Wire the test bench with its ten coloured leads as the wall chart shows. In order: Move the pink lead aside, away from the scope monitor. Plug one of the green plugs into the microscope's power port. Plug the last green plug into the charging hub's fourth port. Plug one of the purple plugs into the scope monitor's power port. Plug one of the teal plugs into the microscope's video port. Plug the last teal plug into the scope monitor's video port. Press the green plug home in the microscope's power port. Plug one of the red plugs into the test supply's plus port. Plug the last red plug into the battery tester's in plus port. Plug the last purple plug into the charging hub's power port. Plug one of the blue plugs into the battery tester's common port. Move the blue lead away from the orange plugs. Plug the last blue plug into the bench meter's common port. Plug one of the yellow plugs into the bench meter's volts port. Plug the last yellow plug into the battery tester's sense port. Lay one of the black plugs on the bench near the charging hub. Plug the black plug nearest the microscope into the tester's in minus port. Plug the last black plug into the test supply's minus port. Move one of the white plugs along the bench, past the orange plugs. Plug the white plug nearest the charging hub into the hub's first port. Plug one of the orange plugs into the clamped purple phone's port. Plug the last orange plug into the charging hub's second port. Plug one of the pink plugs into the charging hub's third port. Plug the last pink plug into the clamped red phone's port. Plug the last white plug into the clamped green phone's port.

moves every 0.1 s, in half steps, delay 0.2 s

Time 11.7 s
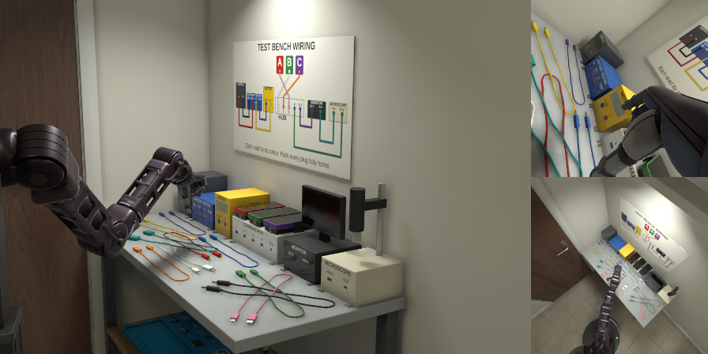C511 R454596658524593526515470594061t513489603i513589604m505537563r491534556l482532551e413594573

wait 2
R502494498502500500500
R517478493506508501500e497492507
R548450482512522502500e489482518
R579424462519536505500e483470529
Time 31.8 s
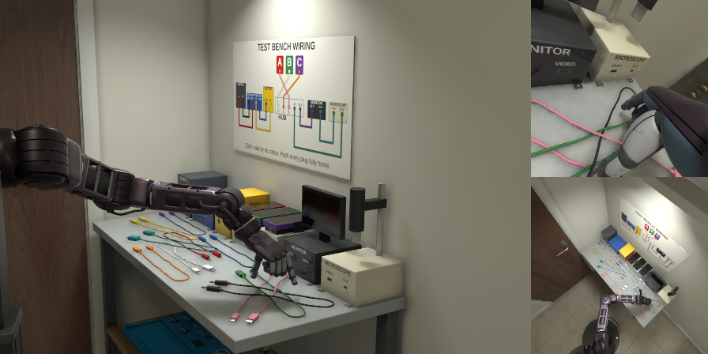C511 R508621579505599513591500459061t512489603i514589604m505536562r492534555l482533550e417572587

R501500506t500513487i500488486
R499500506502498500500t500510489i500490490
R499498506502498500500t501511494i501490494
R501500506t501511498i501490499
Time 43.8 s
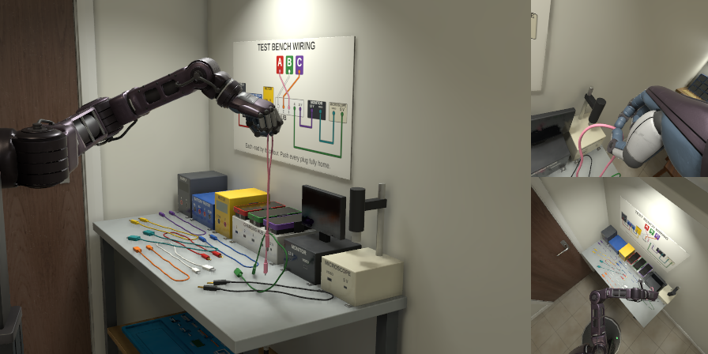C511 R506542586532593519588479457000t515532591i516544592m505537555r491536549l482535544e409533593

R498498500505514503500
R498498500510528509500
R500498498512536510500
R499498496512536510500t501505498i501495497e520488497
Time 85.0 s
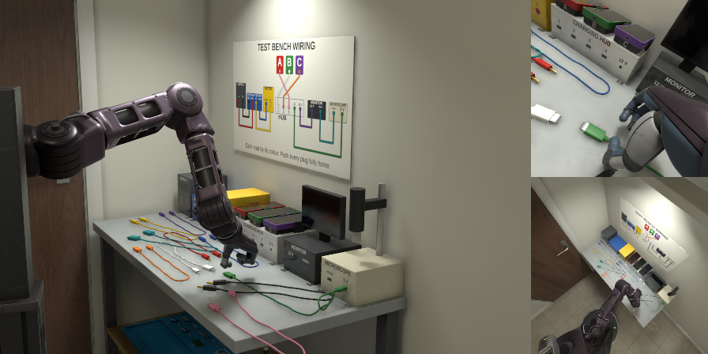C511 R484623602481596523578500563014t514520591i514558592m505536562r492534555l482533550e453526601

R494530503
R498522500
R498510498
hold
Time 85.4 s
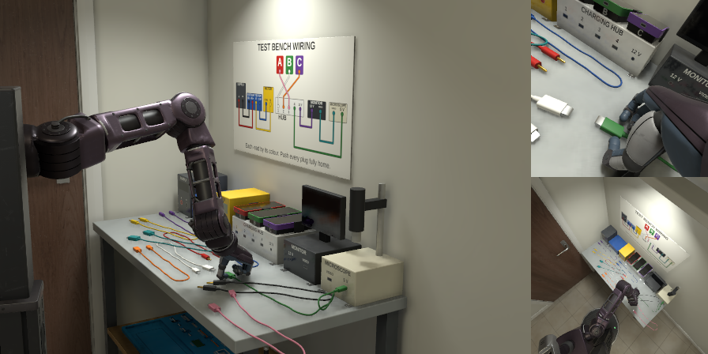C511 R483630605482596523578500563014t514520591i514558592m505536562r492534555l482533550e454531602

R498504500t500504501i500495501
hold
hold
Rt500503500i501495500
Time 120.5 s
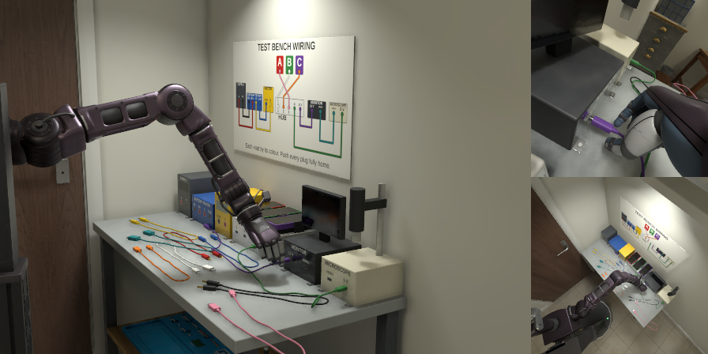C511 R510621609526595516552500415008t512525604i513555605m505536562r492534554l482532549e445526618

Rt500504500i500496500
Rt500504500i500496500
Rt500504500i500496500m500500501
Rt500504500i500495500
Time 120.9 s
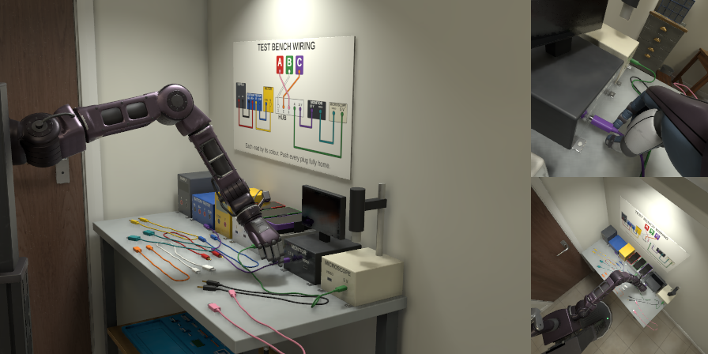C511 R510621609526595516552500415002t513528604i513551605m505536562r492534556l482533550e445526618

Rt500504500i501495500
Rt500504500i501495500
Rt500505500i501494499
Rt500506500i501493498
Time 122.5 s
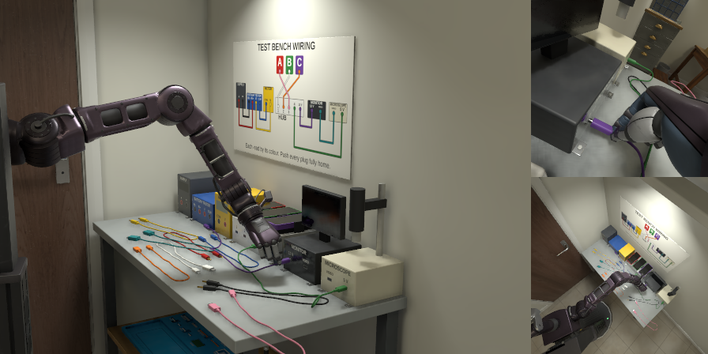C511 R511621609527595515548500412000t509537605i514541605m505537557r492533551l483533546e446527617

Rt508530486m500500498r500501498l500501498
Rm500500498
Rm500500498
Rr499501499l500501499
hold
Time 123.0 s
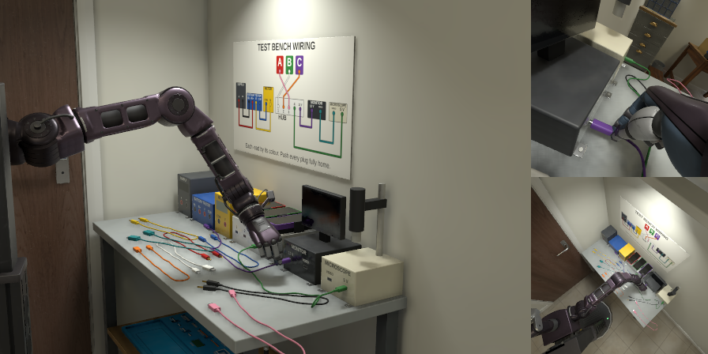C511 R511621609527595513544500410000t508538605i514541605m505539556r492534548l482534544e447527616

hold
R507498515502502498500r500501500
R507498517502504498500
R507498517
R506498513t508529486r500501499
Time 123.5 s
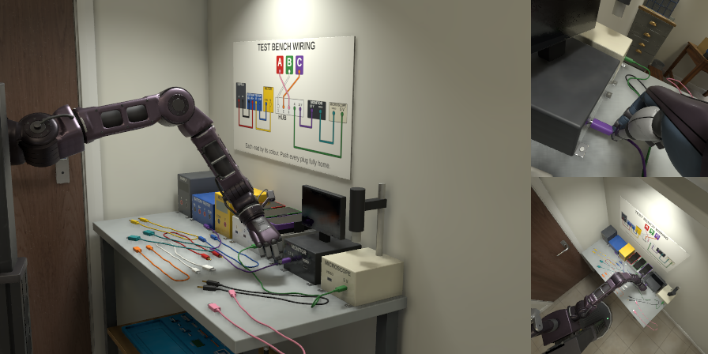C511 R511621610527595513543500410000t508538605i514541605m505539555r492535547l482535542e447528616

R508498513
R510498512
hold
hold
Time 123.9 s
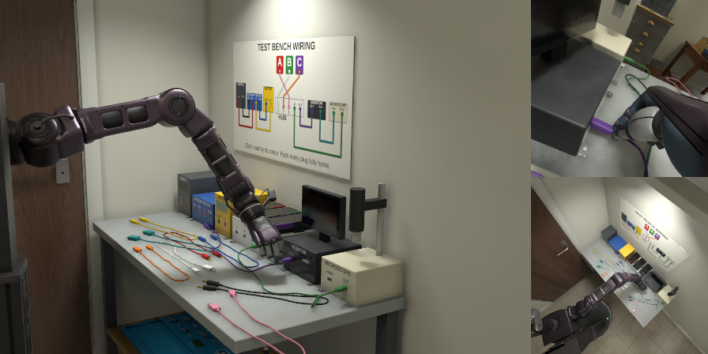C511 R511621610527595512542500409000t508539604i514541605m505539555r492536547l482535542e448528615

hold
R503500508500500500500
R498498502
R498498500t507519492i504482490m500499500r500499501l500500501
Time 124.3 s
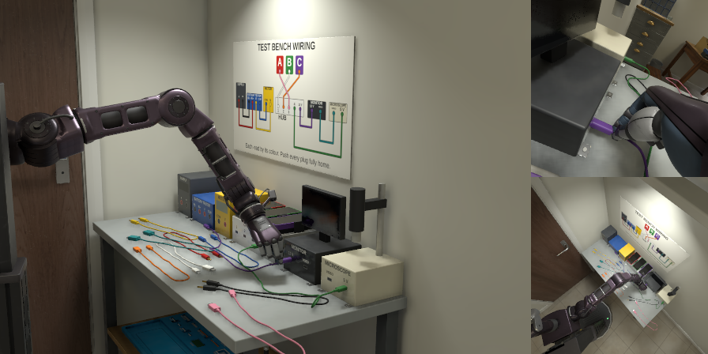C511 R511621610527595512542500409000t508539604i514541605m505539555r492536547l482535542e448528615

Rt505500498i500500498m500499502r500499503l501499504
Rt504487500i498513501m500497505r500498507l501497505
Rt504486500i498514501m500500505r500499505l501498506
Rt503487500i498515501m500500503
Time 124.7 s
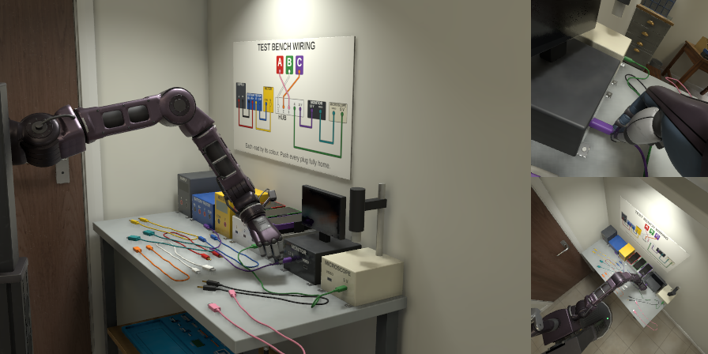C511 R511621610527596512542500409000t509536605i514542604m505538556r492535549l482534545e447527616

Rt501494500i498512500m500500502r500500502
Rt500499500i499511501l500500501
Ri499510501m500500501r500500502
Ri499510501m500500501
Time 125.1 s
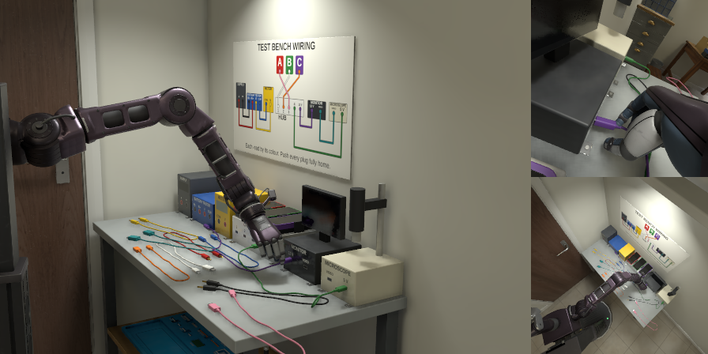C511 R511621611527595513542500409009t513523604i513552604m505537561r492534554l483533549e447527616

Ri499510502
hold
R498498498i500497501
R494488499i500493500
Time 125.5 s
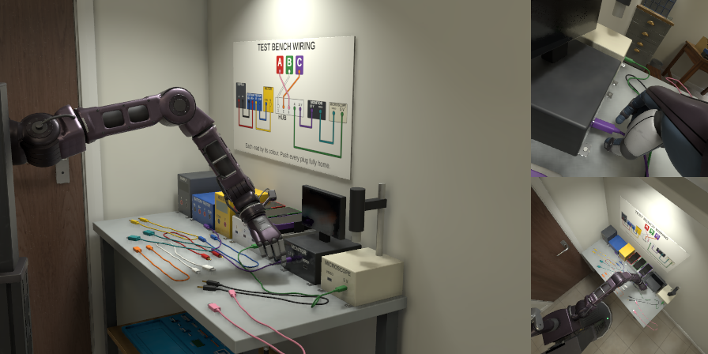C511 R511621610527595512542500409013t512524605i512562606m505537562r492534555l482532550e447527616

R491476497i500493499
R485466492500496500500
R478458488500492500500
R464450480500488500500i500499500
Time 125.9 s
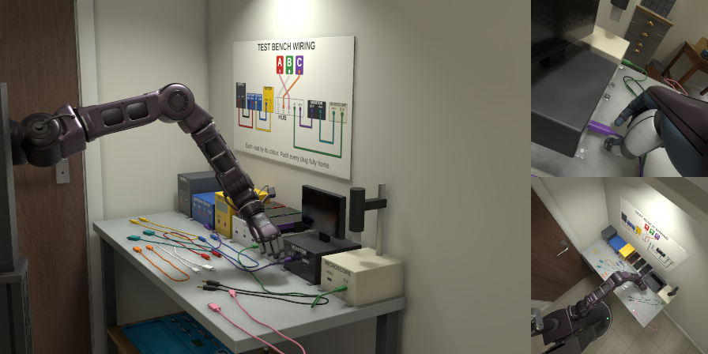C511 R511619610527595512542500409010t512524605i512557606m505537562r492534555l482532550e446525616

R455444473500484500500
R452444470500482500500
R455450473500484500500
R469468483
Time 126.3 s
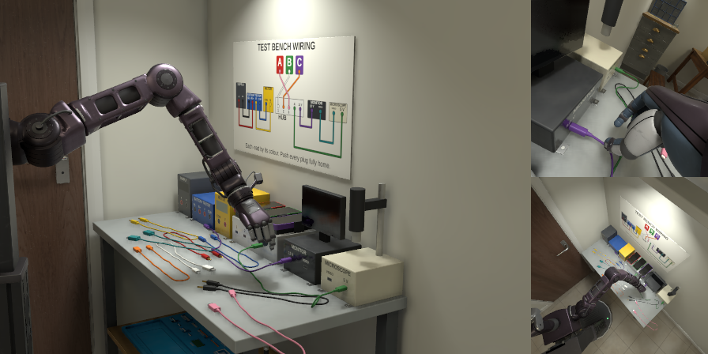C511 R505609606526595515549500413009t512524605i513555605m505537562r492534555l482532550e439515622

hold
hold
hold
hold
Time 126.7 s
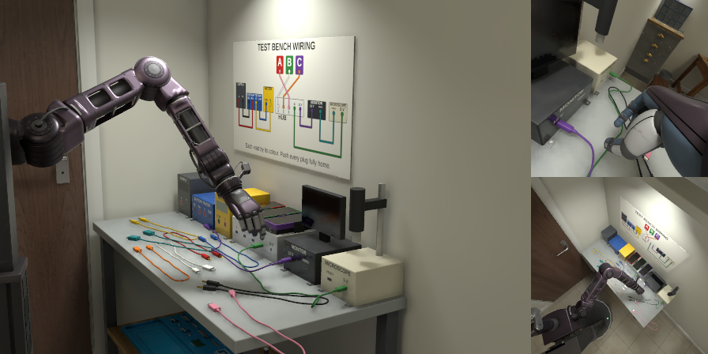C511 R499602602525595517555500417009t512524605i513555605m505537562r492534555l482532550e431511629

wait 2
R496500501
hold
R496500501
hold
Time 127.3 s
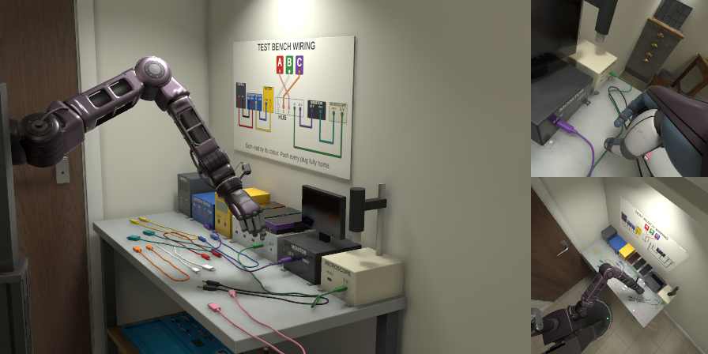C511 R499602602525595517555500417009t512524605i513555605m505537562r492534555l482532550e431511629

hold
R516520510t500501500i500499500e528508473
R534542519500504500500e548526459
R542554521e552540461
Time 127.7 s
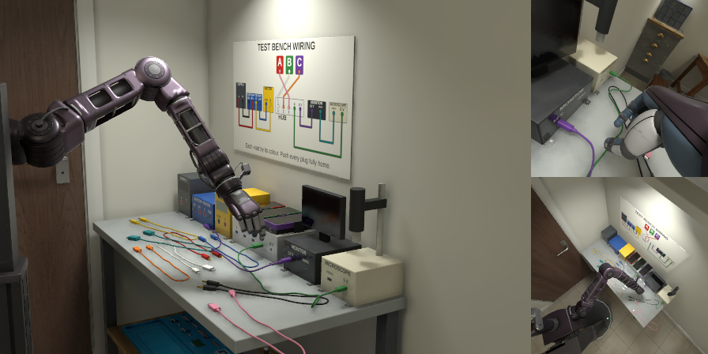C511 R498602602525595517555500417009t512524605i513555605m505537562r492534555l482532550e431511629

R538550520500504498500e544546470
R529542517500504498500e533544478
R518534511e524538486
R511530506e518532489
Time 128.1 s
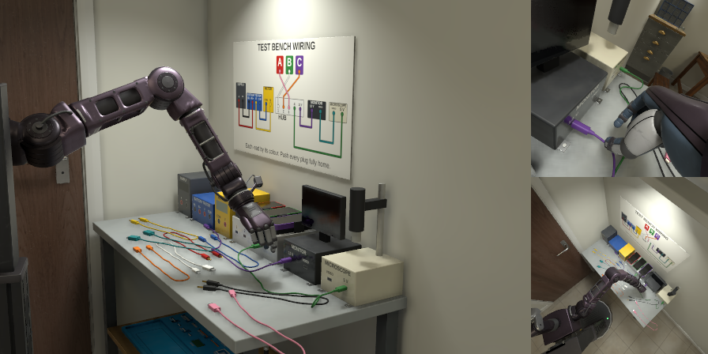C511 R505611606525596516554500416008t513525605i513554605m505537562r492534555l482532550e440518622

R507524503502500498500e513526492
R505520503
R503514504
hold
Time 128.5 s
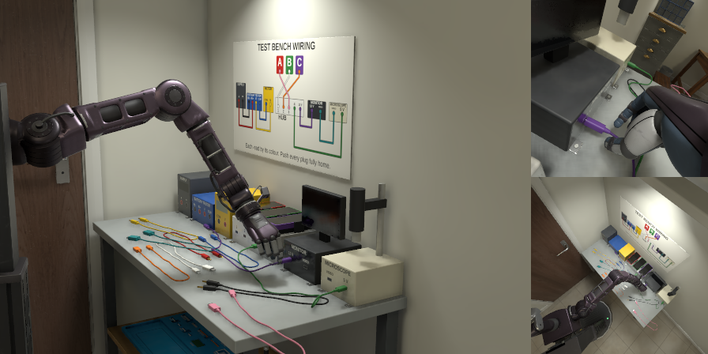C511 R510619608526595516552500415008t513525605i513554605m505537562r492534555l482532550e444524619

hold
hold
Rt500505500i500495500
hold
Rt500505500i501495500
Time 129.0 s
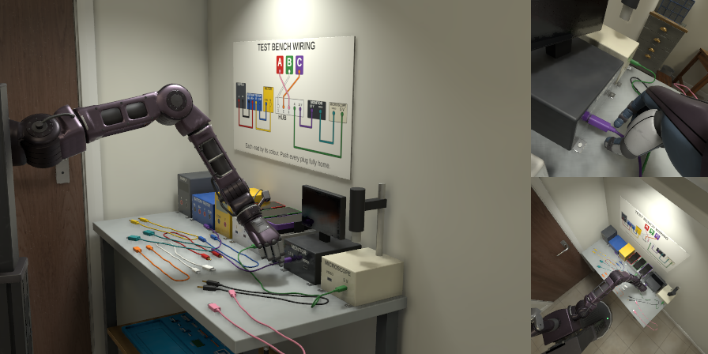C511 R510621609526595516552500415008t513525605i513554605m505537562r492534555l482532550e445526619

Rt500505500i501495500
Rt500505500i501495500
Rt500505500i501495500
Rt500505500i501494499
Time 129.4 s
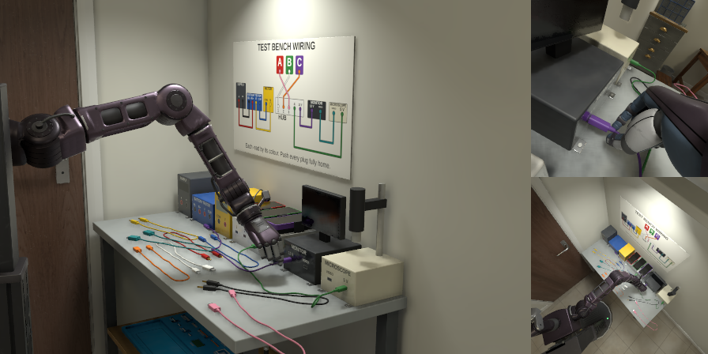C511 R510621609526595516552500415000t513531605i514548606m505537562r492534555l482532550e445526619

Rt500507499i501494498
Rt500508499i501493498
R498500500t501509497i501490497
Rt502519492i503480492m500500498r500500498l500501498
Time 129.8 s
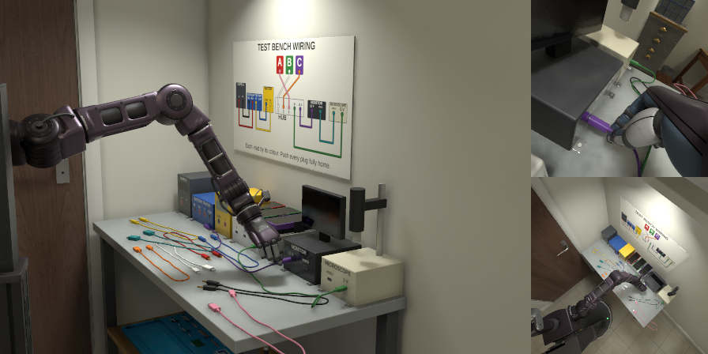C511 R510621609526595516552500415000t513533606i514546606m505537562r492534555l482532550e445526619

Rt503529486i505470485m500500497l500500498
Rt504531485i506470484r500500498l501500498
R499500504500502500500m500500497r500500498l501500498
R505500505500504500500t506529487i505476485r500500498
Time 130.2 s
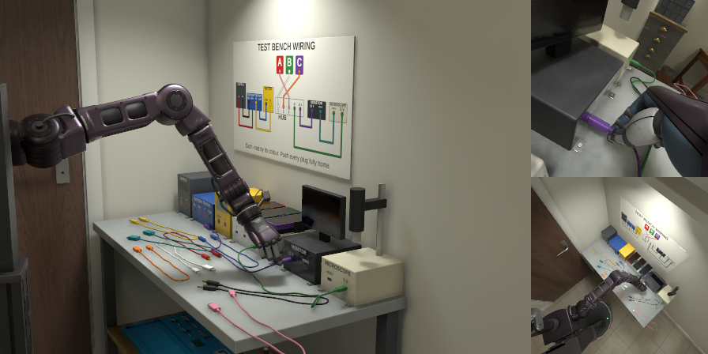C511 R510621609526595516552500415000t512534606i514545606m505537561r492534554l482533549e445526619

R506500501500508500500t508523489i503484489m500500498r500500498l500500498
R506498501500510500500t509521490i503487491m500500498r500500498l500500498
R505500503500510500500t510522489m500500498r500500498
R505500505500508500500m500500498r500500498l500500498
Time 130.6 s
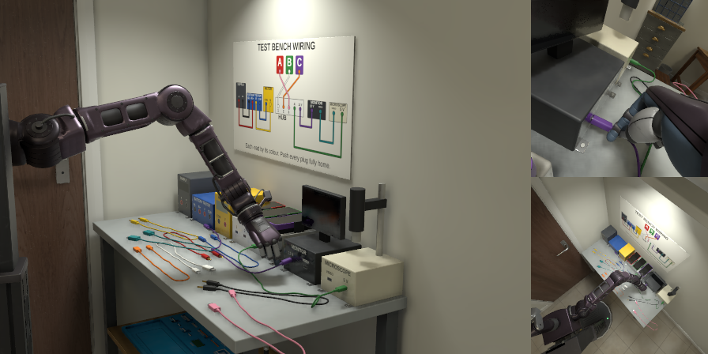C511 R511621609527595515550500413000t506544602i517528599m505539558r492534551l483533546e446527618

Rm500500498r500500498l500501498
Rt511522489i503489492r500501498
hold
Rm500499499l500501499
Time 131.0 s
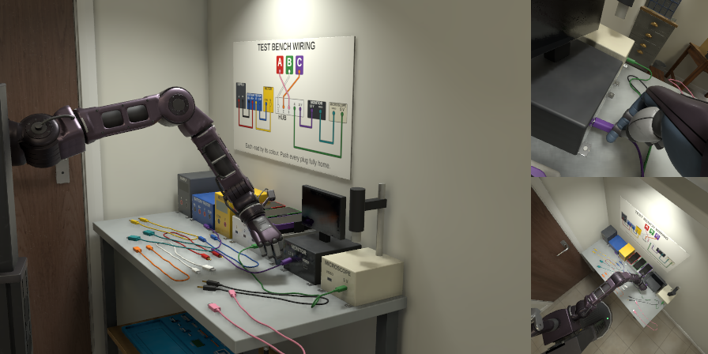C511 R511621610527595513544500410000t505546601i517527598m505541557r492534549l482533544e447527616

Rr499501499
Ri502490493
hold
R504500499500502498500r500501500
R506502499500504498500
R506502499
R506500501t511520490
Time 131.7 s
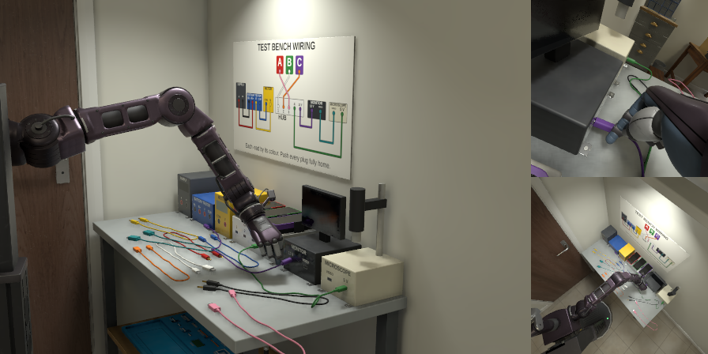C511 R511621610527595514544500410000t505547601i517525597m505542557r491535547l482535543e447528616

R507500503
R509500503
hold
hold
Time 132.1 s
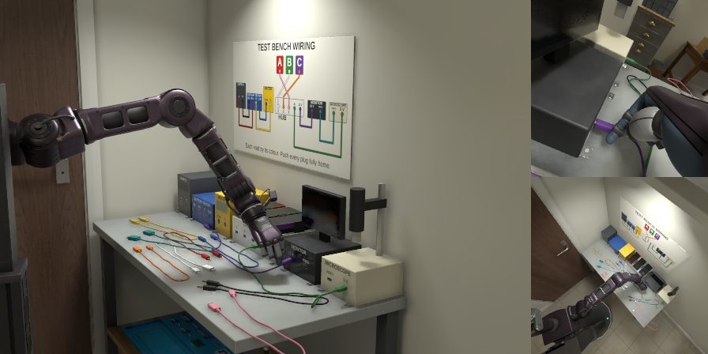C511 R512621610528595513543500410000t504547601i517525597m505542557r492536547l482535542e447529616

Rm500498500
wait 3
Rm500498500
hold
R502500502
R500498500500498500500
R498498500t511517492i501495497m500499500l500500501
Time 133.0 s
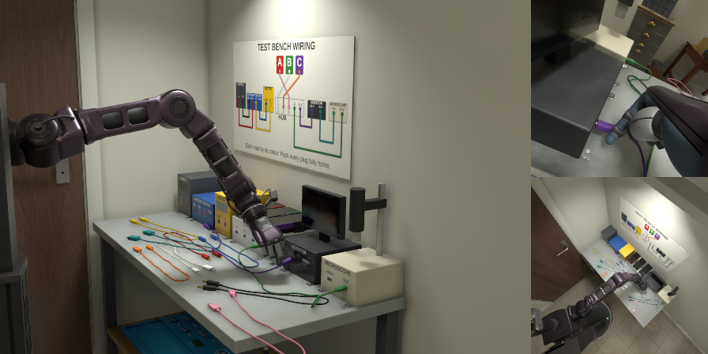C511 R513621610527595513542500409000t504547601i518524596m505543557r492536547l482535542e448529615

Rt510503499i499508504m501497502r500500501l501499503
Rt507485503i496523507m501496504r500498506l501498505
Rt506478503i497529507m500495505r500498507l500499506
Rt508475503m500496504l500499504
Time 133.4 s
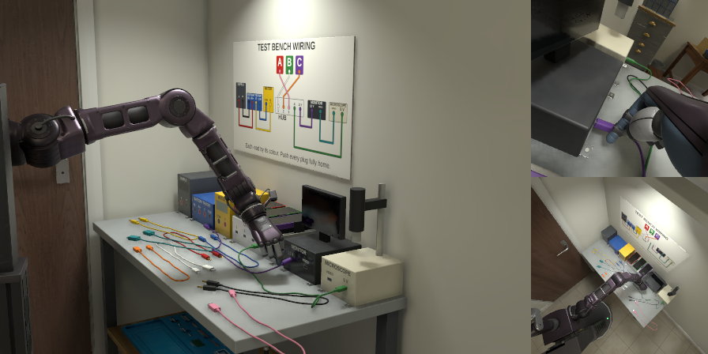C511 R512621610527595513543500410000t505547601i516527598m505542558r492536548l482534544e447528616

Rt508480502i497521505m500498501r500499503l500500502
Rt504492501i496520505l500500501
Rt500500501i495521505r500500501
R499500492i495523505
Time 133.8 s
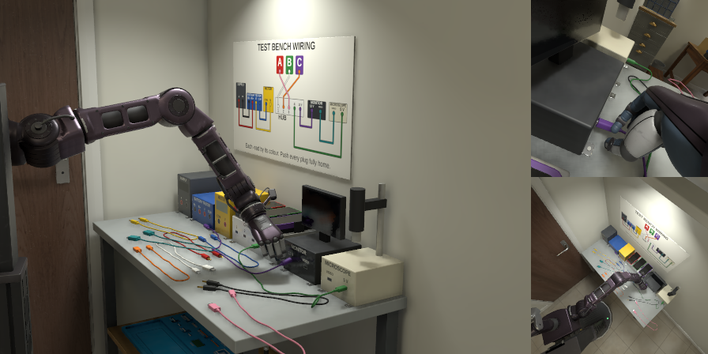C511 R512621611527595513544500410004t513522604i515542601m505537563r492534555l482533549e447528616

R496488488i495525505
R492478487498500500500t500501500i495526504
R486468486498496500500
R473454484500492500500i501493500
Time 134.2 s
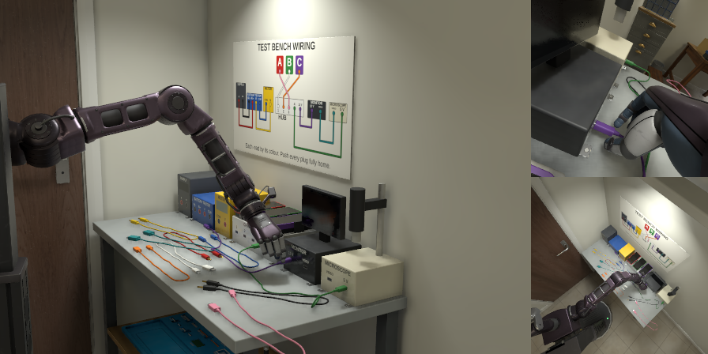C511 R512619610527595513543500410013t512524605i512561606m505537562r492534555l482533550e447526616

R460444478500486500500i502487499
R453442473500484500500i502487499
R450444470500482500500
R460456476500486500500
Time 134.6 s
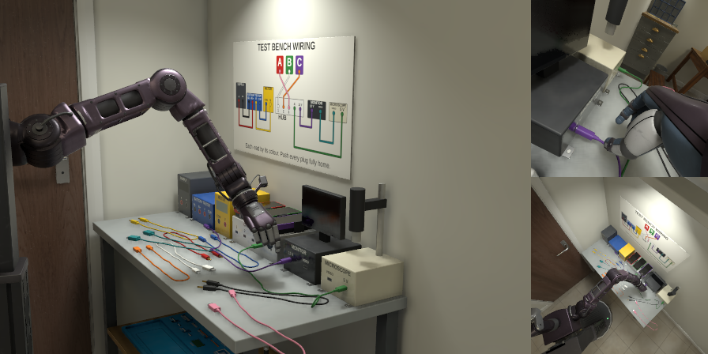C511 R507611607527595514548500412012t513524605i512561606m505537562r492534556l482533550e441517620

R476476488
R491494495
hold
hold
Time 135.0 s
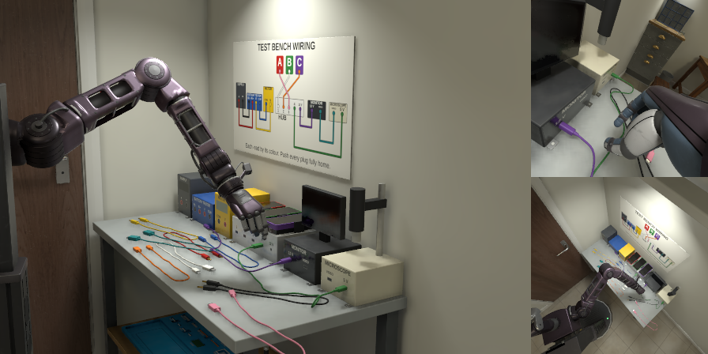C511 R500602603525595517556500417009t513524605i513555605m505537562r492534556l482533550e431512629

R514522510500502500500t500501500i500499500
R528544520500504500500
R536556522500506500500
R534552521500508500500
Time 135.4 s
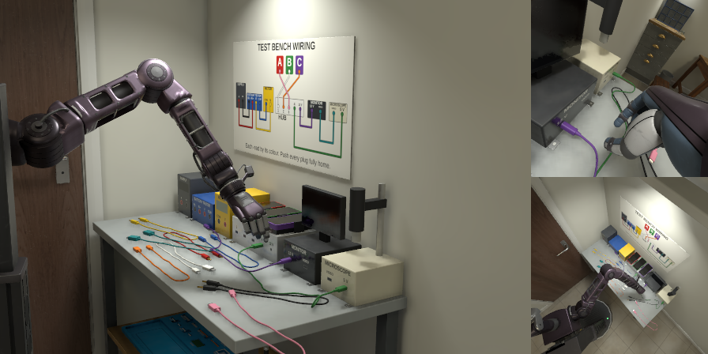C511 R501604603525595517556500417009t513524605i513555605m505537562r492534556l482533550e433513628

R525542516
R516536511502502498500
R509528507e518530489
R505524505e516524487
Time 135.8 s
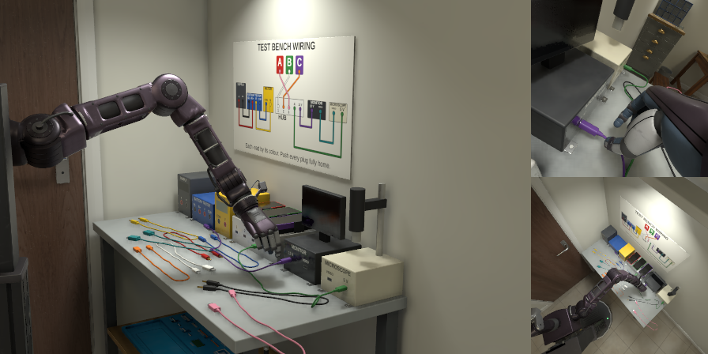C511 R508616608525596515552500415008t513525605i513554605m505537562r492534556l482533550e441521621

R503518504e511520492
R502514502
R500508500
R498502500
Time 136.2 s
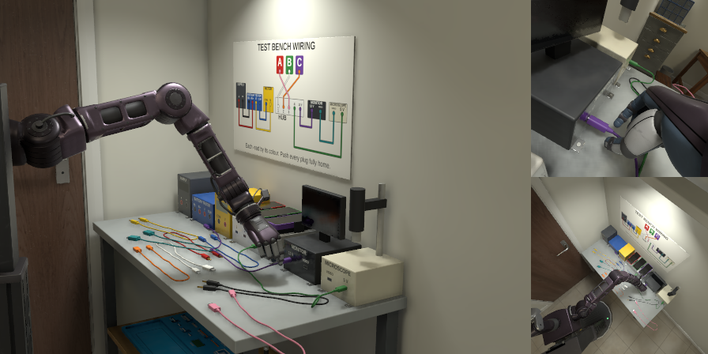C511 R510621609526595516552500415008t513525605i513554605m505537562r492534556l482533550e444526620

hold
Rt500505500i500495500
hold
Rt500505500i501494500
Rt500505500i501494500
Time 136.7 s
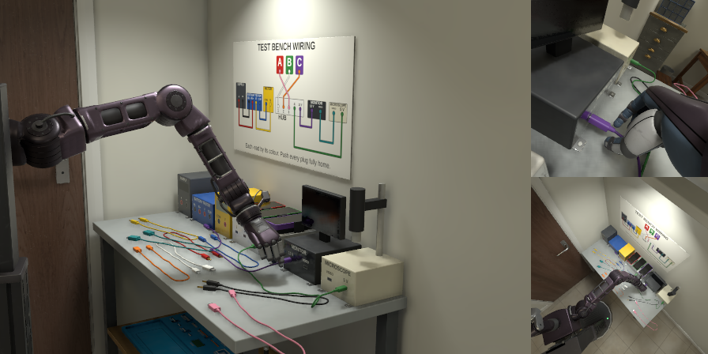C511 R510621609526595516552500415006t513526605i513553606m505537562r492534556l482533550e444527620

Rt500505500i501494500
Rt500505500i501494500
Rt500506500i501493499
R500500502500502500500t500507499i501493498
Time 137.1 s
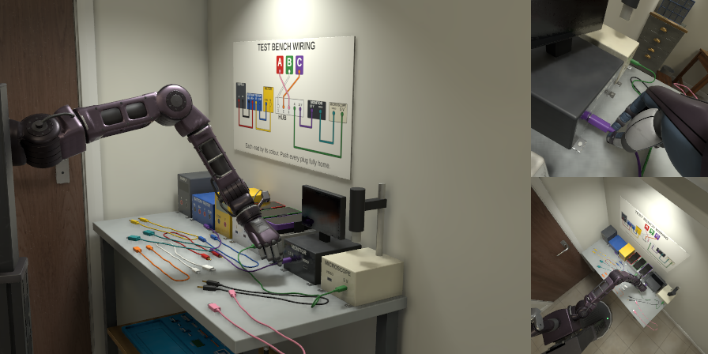C511 R510621609526595516552500415000t513531605i514547606m505537562r492534556l482533550e444527620

R503500504500504500500i500495499
R505498503500506500500t501514494i502484494m500500499r500500499l500500499
R507498503500508500500t503524489i505475488m500500497r500500497l501500498
R507500505500510500500t504529485i506471484
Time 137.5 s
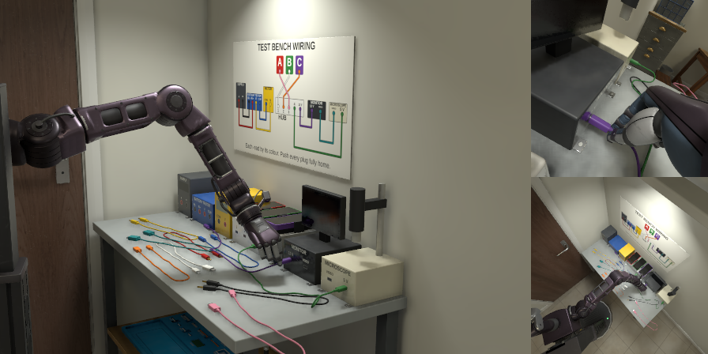C511 R510621609526595515551500414000t512533606i514546606m505537562r492534556l482533550e445527619

R506500509500510500500t505529487m500500497r500500498l501500498
Rt507526488m500500497r500500498l501500498
Rt508526488r500500498
Ri505476485m500500497r500500498l500500498
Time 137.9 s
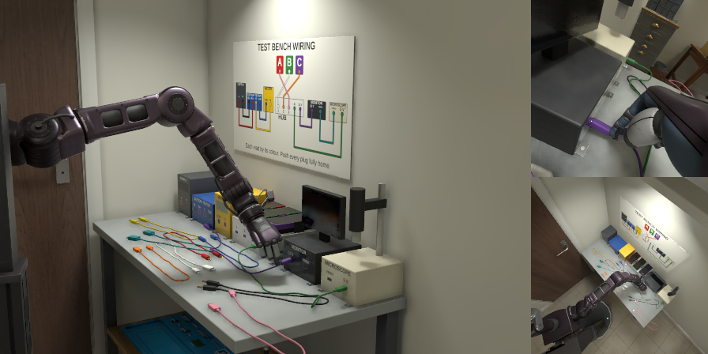C511 R511621609527595513545500411000t508540603i515538604m505537559r492534553l482533548e446528617

Rr500500498l500500498
Rr500500498
Rm500500498r500500498l500501498
Rm500500498r500501498
R505502507m500500498
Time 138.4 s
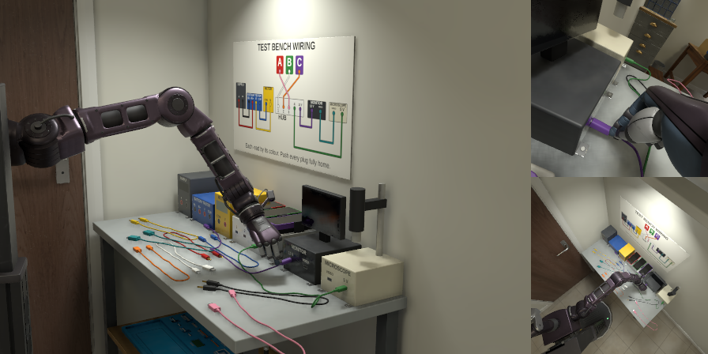C511 R511621609527595513544500410000t507540604i515538604m505538557r492533550l482533545e447528617

R506502509502504498500m500500498l500501499
R508502509m500500498r499501499
R510502511m500500498
R512502510500500500500r500501499
R512500512r500501499
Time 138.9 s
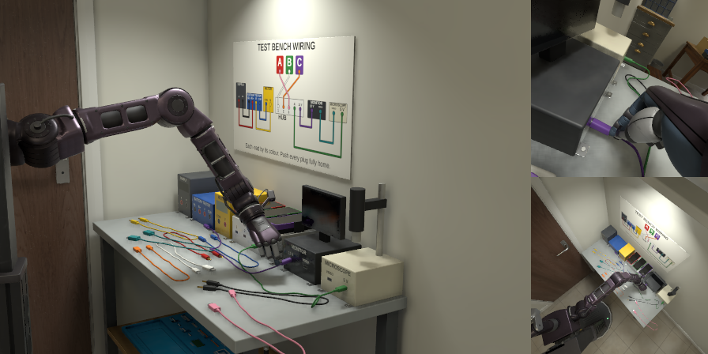C511 R511621609528595513542500409000t507541603i515538604m505539556r492534548l482535543e447528617

R512500512
Rr500501500
hold
hold
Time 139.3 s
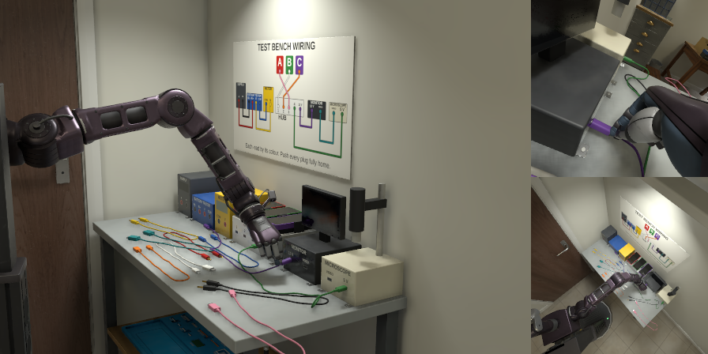C511 R511621609527596512542499409000t507541603i515539604m505539555r492536547l482535543e447529616

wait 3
R505500505
R498500500500500500500i505476485
R498500498t507515493i503484491m500499500r500499501l500500501
Rt506497499i500502499m500499502r500499503l501499504
Rt505485501i498515501m500497505r500497506l501497505
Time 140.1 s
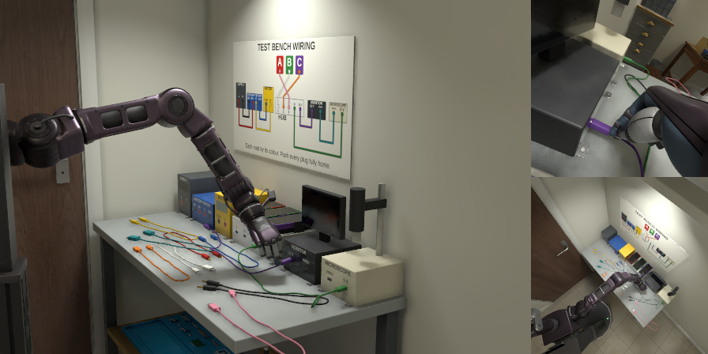C511 R511621609527596512542500409000t507541603i515538604m505539555r492536547l482535543e447528617

Rt506483501i498516501m500499505r500499507l500499505
Rt507482501m500500504
Rt503493500i498513502m500500503l500500502
Rt500499500i498511502m500500501r500500501
